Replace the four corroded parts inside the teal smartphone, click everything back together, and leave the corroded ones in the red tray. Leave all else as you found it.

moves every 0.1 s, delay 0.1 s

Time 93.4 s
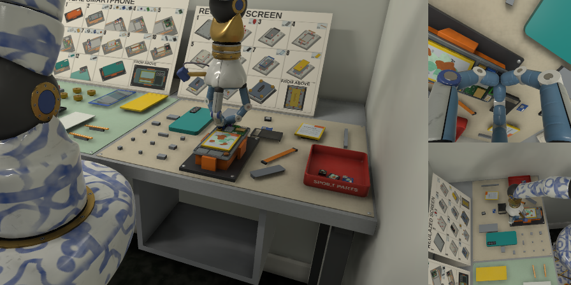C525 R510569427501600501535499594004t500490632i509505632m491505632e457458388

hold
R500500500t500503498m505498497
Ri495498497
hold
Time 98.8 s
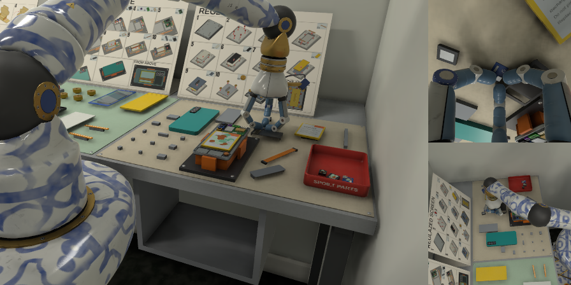C525 R536579445496600499474498404012t500486633i512507633m488507632e465493421

R500501500
Rt500505500i495498500m504498500
hold
Ri496498500m504498500
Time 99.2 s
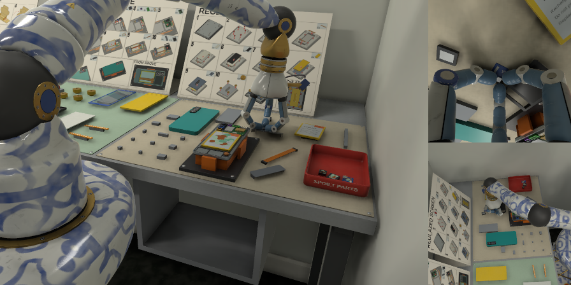C525 R536579445496600499474498404008t500488632i510506633m489506633e465493421

Rt500499500i500499500m504497500
Rt500501499i499498499m502499499
Rt500503498i496497497m504498497
Rt500504497i494498496m504498496
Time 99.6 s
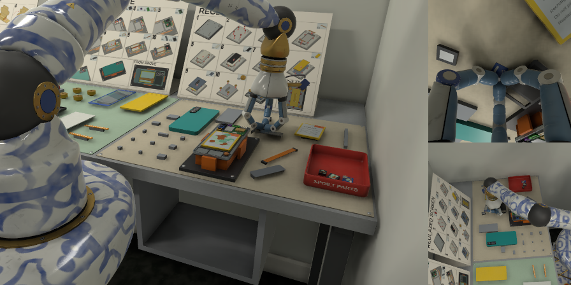C525 R536579445496600499474498404005t500489633i509505633m491505633e465493421

hold
R500500500t500504498
R500498500i495497497
R500497500
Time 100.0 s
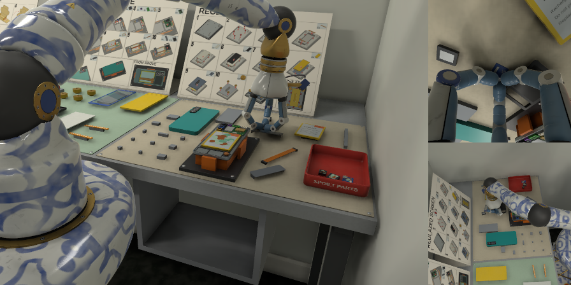C525 R536579445496600499474498404005t500490632i509506633m491505633e465493421

R500495500
R500495500
R500495500
R500495500
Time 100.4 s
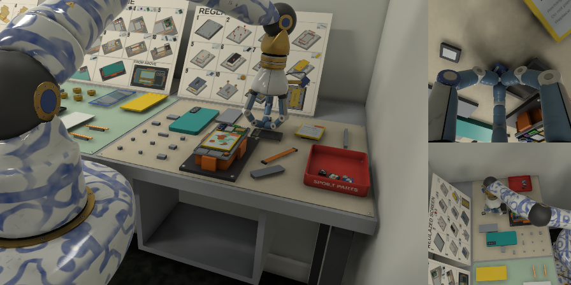C525 R536577445496600499474498404005t500490633i509506633m491505633e465492420

hold
hold
hold
R499494497
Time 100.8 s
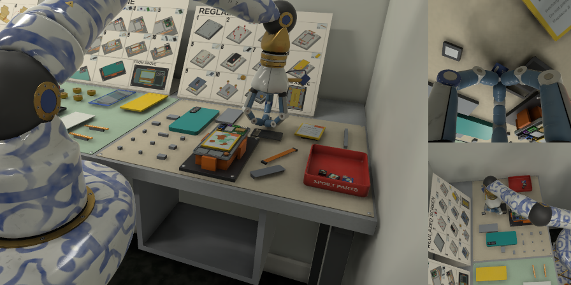C525 R536576445496600499474498404004t500490633i509506633m491505633e465492420

R497486493
R490481483500501500500e486484495
R483481472500502500500e478477491
R477483461500502500500e474471485
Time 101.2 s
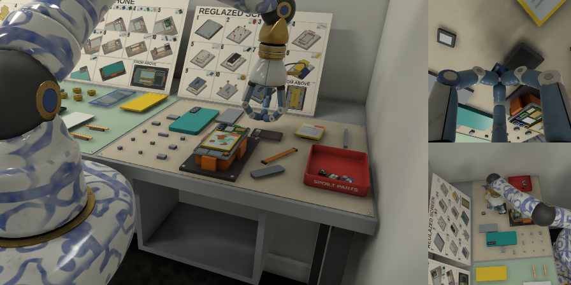C525 R533570440497600500473499404004t500490633i509506633m491505633e461487419

R472486452500502500500e472468480
R468490447500502500500e472467477
R466494445500503501500e473469474
R467498445e477473473
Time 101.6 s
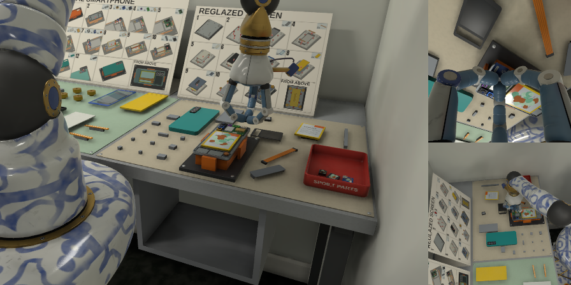C525 R520565419498600502469501405004t500490633i509505633m491505633e449473410

R469500448499502501500e480477473
R472503455499502500500e484482476
R477506462e488487481
R484508473499501501500e494493489
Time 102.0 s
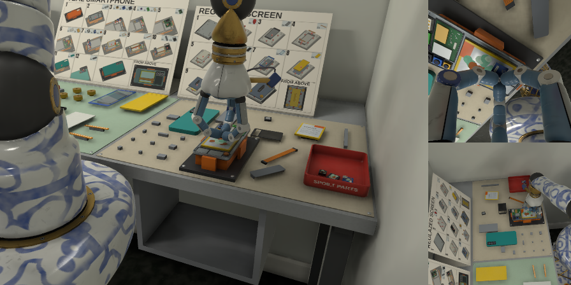C525 R507566397498600503466502406004t500490633i509505633m491505633e440462398

R490508484
R495505493
R498501498
hold
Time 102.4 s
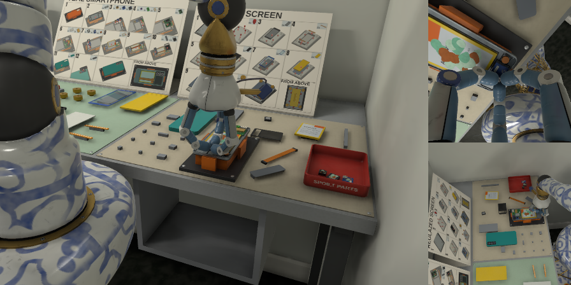C525 R503568391497600502466501406004t500490633i509505633m491505633e439460394

hold
hold
R501502500499500500500
R501503499
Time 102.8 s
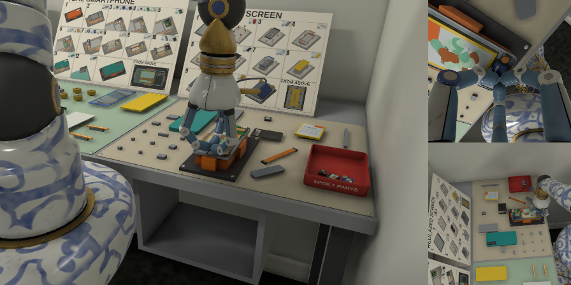C525 R504568391497600502466500406004t500490633i509505633m491505633e439460394

R500503499499500500500
hold
R500501500
R500502500
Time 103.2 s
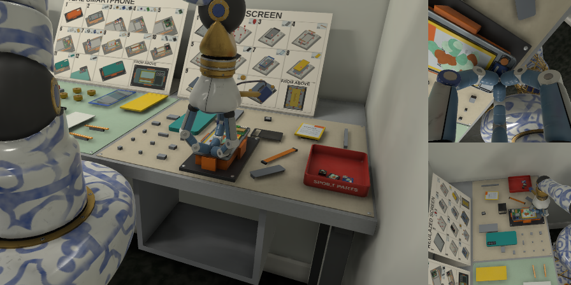C525 R504569391497600500466499406004t500490633i509505633m491505633e439461395

hold
R500501500
hold
R500501500t500503498i496498498m503498498
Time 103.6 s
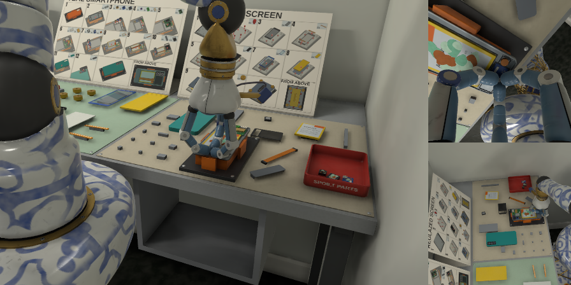C525 R504570391497600500466499406004t500490633i509505633m491505633e439461396

R500500500t500501499i499499499m501499499
Rt500499500i501500500m499500500
Rt500498500i501501500m499501500
Rt500498500i502501500m498501500
